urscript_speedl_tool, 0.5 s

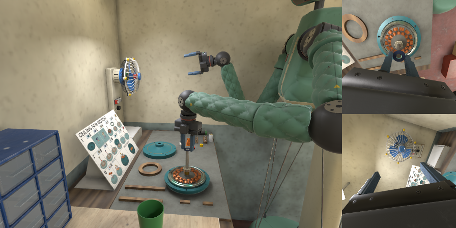R 103 56 1300, -97 17 19, 23 90 37, 110. L 71 387 834, 0 100 0, 84 0 -54, 32. Base. Camera 1403, 0 27 96, 100 0 0

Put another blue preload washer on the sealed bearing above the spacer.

speedl(in_tool([0.000, 0.000, 0.000, 0.00, 0.00, 0.00]), a=5) # right
rq_move(0) # right
speedl(in_tool([0.000, 0.000, 0.012, 0.00, 0.00, 0.00]), a=5) # left
rq_move(255) # left
set_base([0.000, 0.000, 0.000])
